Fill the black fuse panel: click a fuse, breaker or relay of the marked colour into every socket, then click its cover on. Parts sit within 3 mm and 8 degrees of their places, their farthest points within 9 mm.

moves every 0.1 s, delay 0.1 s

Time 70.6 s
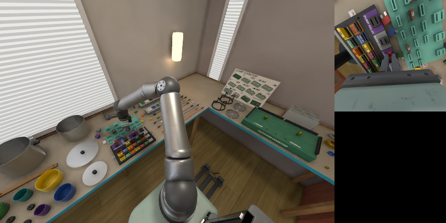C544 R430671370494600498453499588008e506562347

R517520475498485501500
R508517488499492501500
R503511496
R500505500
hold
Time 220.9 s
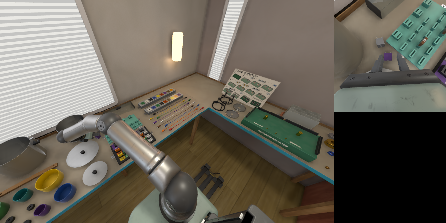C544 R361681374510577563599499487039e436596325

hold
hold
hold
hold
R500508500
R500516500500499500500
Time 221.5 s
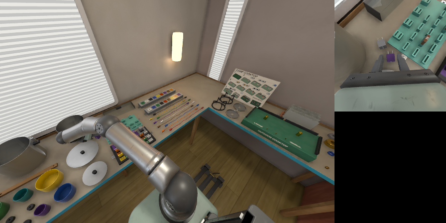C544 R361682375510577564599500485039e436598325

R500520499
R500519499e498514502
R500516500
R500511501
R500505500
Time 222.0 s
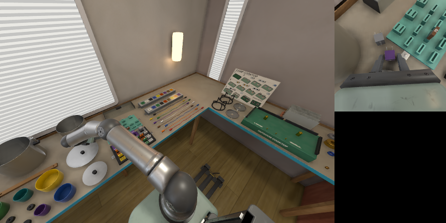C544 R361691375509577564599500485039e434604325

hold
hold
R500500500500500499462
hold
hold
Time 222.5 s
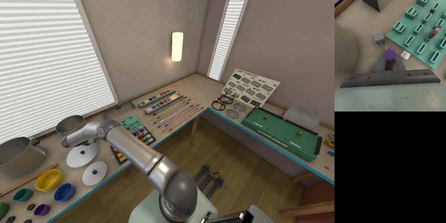C544 R361692375510576564599500486027e434604325

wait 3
R500495500
R501490499498500502500
R508483497492502508500
R516479494485505513500
R523479491479508518500
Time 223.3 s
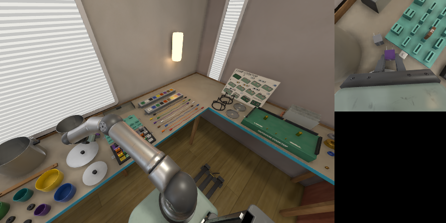C544 R364685373503584554598509482027e442593331

R527482488474509521500e561464541
R530485487472510521500e567475541
R532488486471510520500e569486538
R532491485470510518500e570499536
R533493486469511517500e572512534
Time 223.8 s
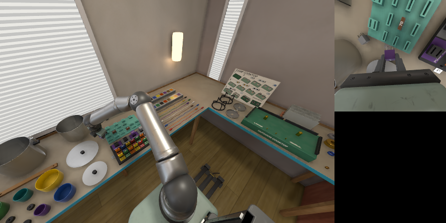C544 R381678366474596509584527454027e477582352

R534494485468510516500e573525531
R534494485468510515500e573538527
R534494486467509513500e571548521
R532495486468508512500e564555514
R527498488472506510500e551553507
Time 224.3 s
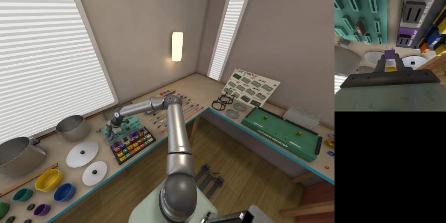C544 R399674357448577463567511427027e515602364

R520503491478504507500e535545502
R511508495488502503500e517528500
R503509498
R500505500
R500501500500500500500
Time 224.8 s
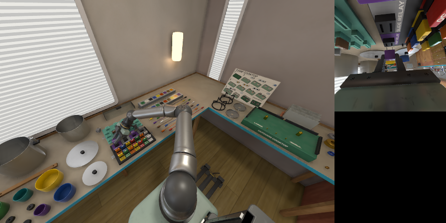C544 R405677355441564451564500423027e524615364

hold
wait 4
R500502500
R500504500
R500504500
R500503500
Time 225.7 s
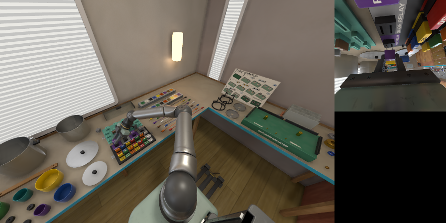C544 R405678355441564451564500423027e524615364

R500504500
R500506500
hold
hold
hold
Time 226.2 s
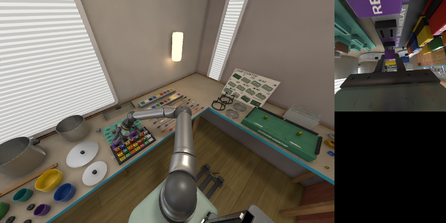C544 R405679355441564451564500423027e524616364

R500506499
R500510499
R500512499
R500513499
R500516499
R500517499
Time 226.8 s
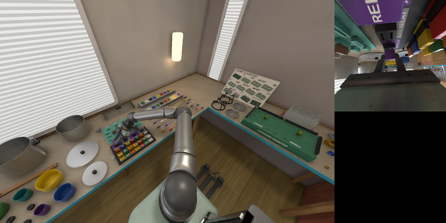C544 R405681355440563451564500423027e524618365

R500517499501500498500
hold
hold
hold
R500507499e497498501
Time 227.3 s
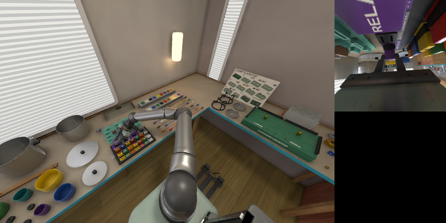C544 R405682355439562450564501423027e524619365

R500502499501500497510e498495501
R500501499e497494500
Re498497500
R500500500
hold
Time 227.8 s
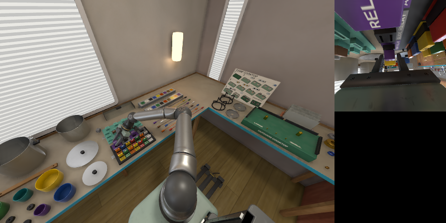C544 R405682355441564451564500423037e524618364

hold
hold
R500491500
R498482501502500500500
R489482508511497498500
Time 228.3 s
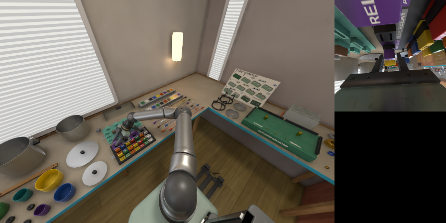C544 R405679355441564451564500423037e524615364

R478487515521494497500
R469493521530491495500e455454496
R465497525535490493497e444454491
R461499526536488491500
R462499527536487489500
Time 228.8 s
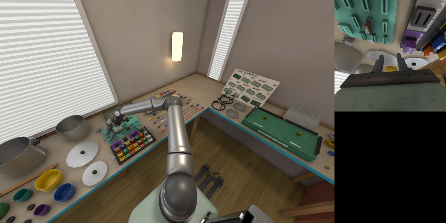C544 R390674365454586481576528441034e498592361

R462500527535487487500
R462501527534486486500e433486471
R463504527534486484500e434500470
R464507526533487482500e434511467
R465509524531487480500
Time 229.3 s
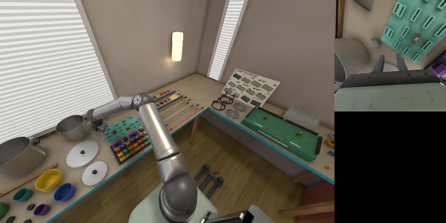C544 R369675380477592531595529485034e461586345

R468511523528489480500
R475511518522492484500
R484510511515494488500
R493506506508497493500
hold
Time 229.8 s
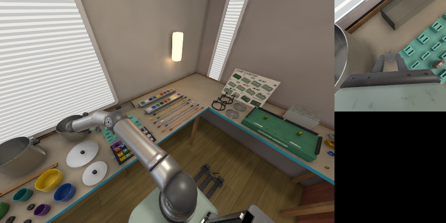C544 R356679389494577563600501508034e440600331

hold
hold
hold
hold
R500508500
R500516500
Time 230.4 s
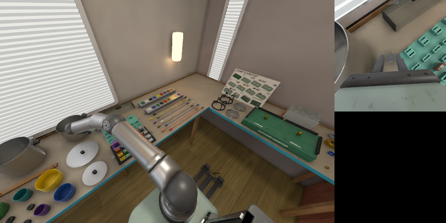C544 R356680390495577564600500508034e439601331

R500520500
R500520500
R500516500
R500511500
R500505500
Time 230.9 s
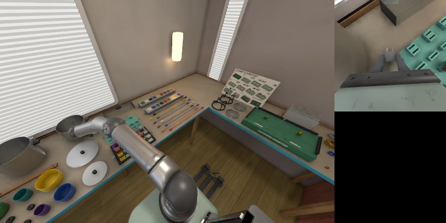C544 R356690390495577564600500508034e438607330

hold
R500500500
R500500500500500500467
hold
hold
hold
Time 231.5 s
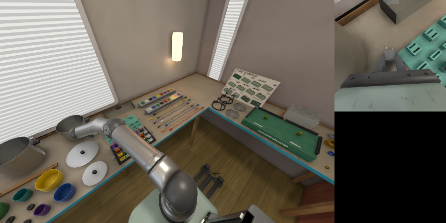C544 R356691390495577564600500508027e438608330

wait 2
R500495500
R502489499499500501500e506491506
R510478497492503507500e520473518
R520470494484507513500e537458528
R530466491477509517500e554453535
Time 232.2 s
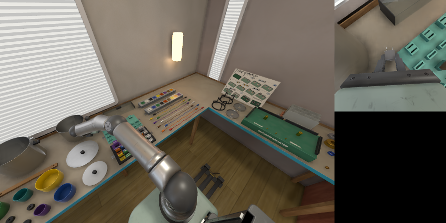C544 R359684389491581558600508504027e447596337

R537470487472511519500e566459537
R542477485469513519500e572472536
R545485483468514518500e576486534
R548492483467514516500e577500531
R551497482466514515500e579514528
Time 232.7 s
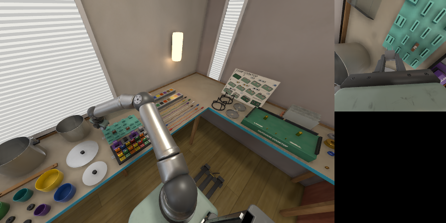C544 R380671381469594515589534469027e485584355

R551500482465514513500e579527524
R551501482465513511500e576537518
R551502482464512509500e573544511
R549504482464510508500e564549505
R540509485470508506500e550547500
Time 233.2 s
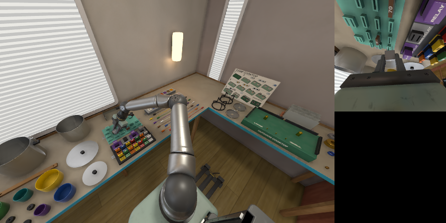C544 R408671371447578468569518430027e525603363

R529513489477505503500e535540497
R516513494487503501500
R506511498
R501506499
hold
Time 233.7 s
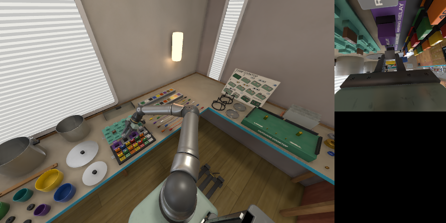C544 R419677367441564451564500423027e534614362

hold
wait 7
R500502500
R500503499
R499503499
R500503500
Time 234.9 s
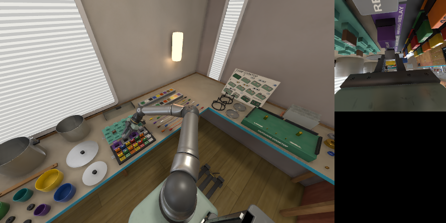C544 R419678366441565451564500423027e534615362

R500505500
R500505500
R500503500
R500502500499500500500
hold
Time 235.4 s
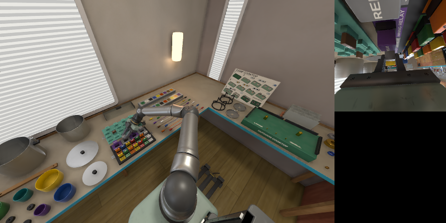C544 R419680367441564451564500423027e534616363

hold
R500506499
R500509499
R500511499
R500512499
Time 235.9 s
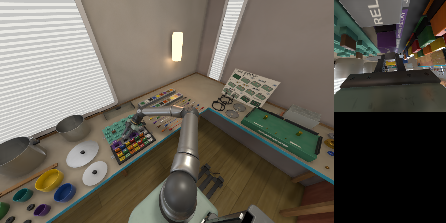C544 R419681367440563451564500423027e534617363

R500514499
R500515499
R500515499
R500515499
hold
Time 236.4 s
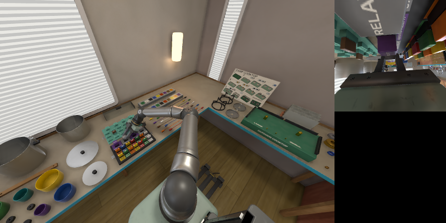C544 R419682367439562450564500423027e534619363

hold
R500506499
R500502499502500497510e498496501
R500501499
hold
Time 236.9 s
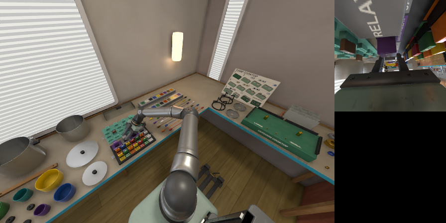C544 R419682366441564451564500423037e534618362

hold
hold
hold
R500490500
R499481503501499501500
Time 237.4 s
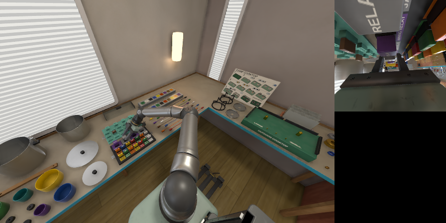C544 R419680366441565451564500423037e534616362

R493481516510496502500
R486486530520492504527e483484503
R480489542528488505500e478486503
R478492551533486504500e470487504
R476495555536484502500e467488503
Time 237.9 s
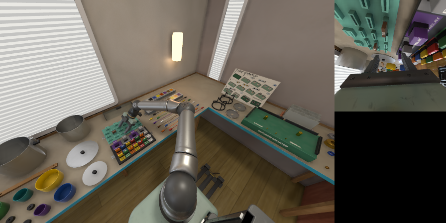C544 R411673385443577470575532442064e524608364

R475497555536483501500e465491502
R475498555535482500500e463494501
R475500556535482498500e462496499
R475501556535482495500e457499498
R475501556535481493500e457502495
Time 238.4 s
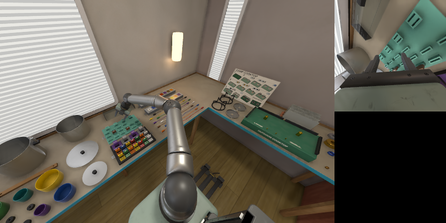C544 R398672415450586507587550501064e503606364

R475501555535481491500e454505493
R476501555534482489500e451511490
R476501553532483488500
R478501549529485488500
R483500538523489489500
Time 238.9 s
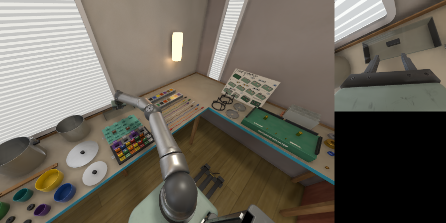C544 R385672445459581542584515553064e474614358

R488500526516493492500
R495501514508497496500
R499503504503499499500
hold
hold
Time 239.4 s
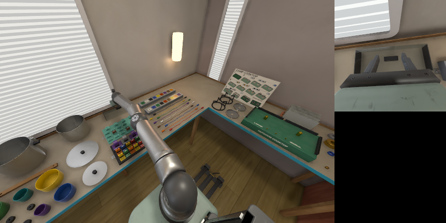C544 R382672451461576551580500560064e461620351

hold
hold
hold
R499511501501500501500
R498521500503500502500
R498522500
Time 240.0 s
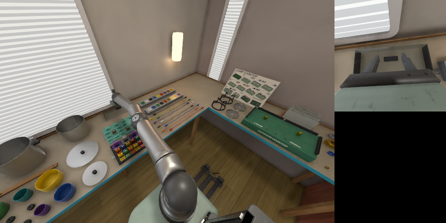C544 R381675452460575552580500560064e463622352

R500515500
R499510499
hold
hold
R500499500500500500460
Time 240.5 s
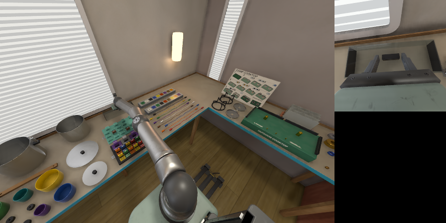C544 R381681451460574553580500560064e462625352

R500499500500500500460
R500500500500500500460
R500500500500500500490
R500500500500500500490
R500500500500500500490
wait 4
R500492500
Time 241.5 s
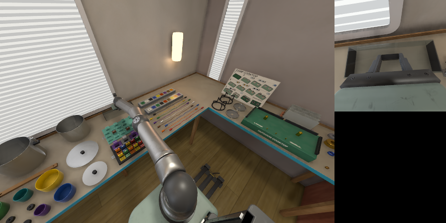C544 R381681451460574553580500560050e462624352

R501485499
R505482493
R509486486e538470519
R512488482
R514488477
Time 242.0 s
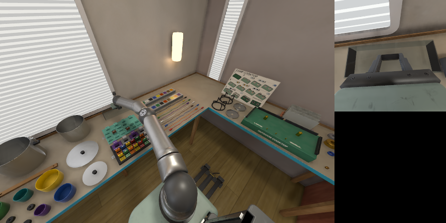C544 R384674446460574554580500560050e476612358

R520487468
R525485460500499500500e542454504
R529487453
R531490449499499500500
R533492447e536461492
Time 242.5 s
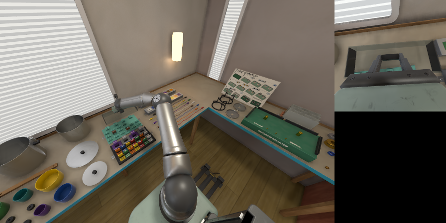C544 R398667423459574553580500561050e498586359

R533495448500499500500e536470492
R532496448500498500500e534474491
R532495447e532478490
R532495447
R531496447500499500500
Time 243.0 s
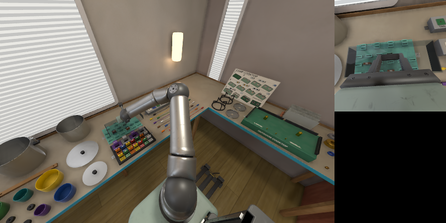C544 R417665394459574553579500562050e516572353

R531495447
R532495447500499500500
R532495448
R531496450500499500500
R526499457
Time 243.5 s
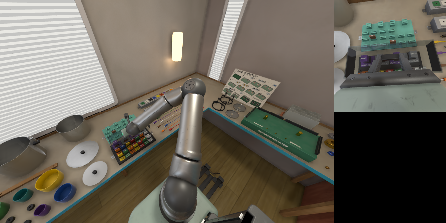C544 R435663364458574552578500563050e530564346

R519501466500499500500
R510505481
R503508494
R499513500
R499516500
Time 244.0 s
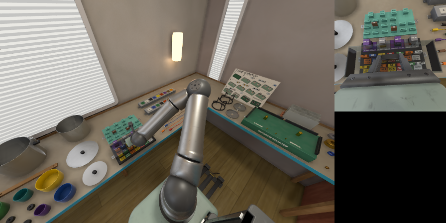C544 R440667355457574551577500564050e533567348

R500515500
R500511500
R500506500
hold
hold
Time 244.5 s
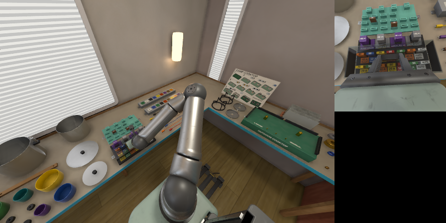C544 R440672355457574551577500564050e532573352

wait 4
R500502500
R501504500
R500505500
R500505500
R500505500
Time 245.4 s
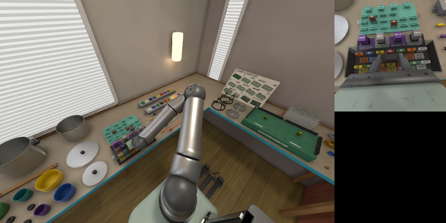C544 R440674355457574551577500564050e532576353

R501505500
R500506500
R500506500
R500504500
hold
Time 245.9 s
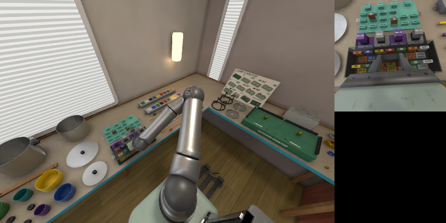C544 R440677355457574551577500564050e531578355

hold
R499502500
R499502501500500500524
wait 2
R500500500
R501497500
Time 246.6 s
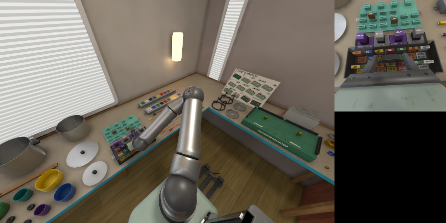C544 R440677355457574551577500564074e531579355

R500489500
R499479500
R498469502
R495461506
R492459509e502456468
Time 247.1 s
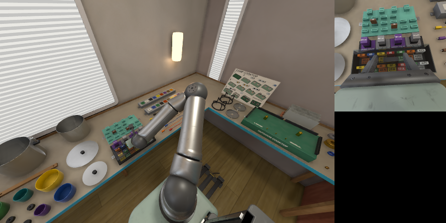C544 R440666356457574552577500564074e533565346

R490462511e500460469
R492469510
R494478508
R497489504
hold
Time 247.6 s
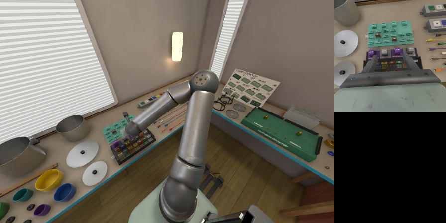C544 R435649361457574551577500564074e533550334

hold
hold
hold
hold
hold
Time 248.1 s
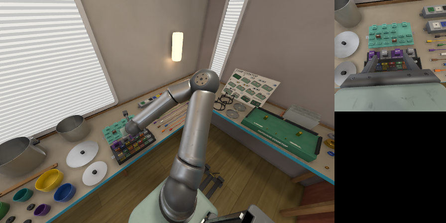C544 R436649361457574551577500564074e533551334

hold
hold
hold
hold
hold
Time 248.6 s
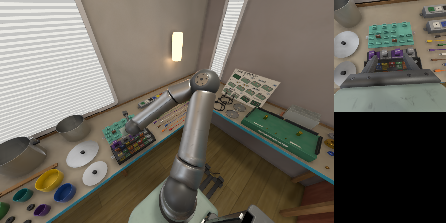C544 R436649361457574551577500564074e533551334

done
